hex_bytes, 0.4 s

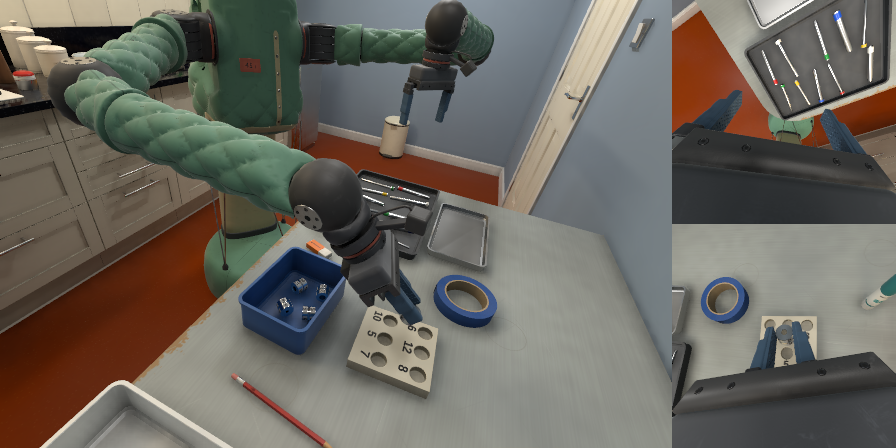R 144 350 320, 66 75 -11, -14 -3 -99, 23. L 244 226 841, 0 100 0, -88 0 -47, 110. Camera 463, 6 56 82, 99 -10 0

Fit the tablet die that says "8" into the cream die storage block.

76298CA0C66DA879C3FFF800802800800800801000
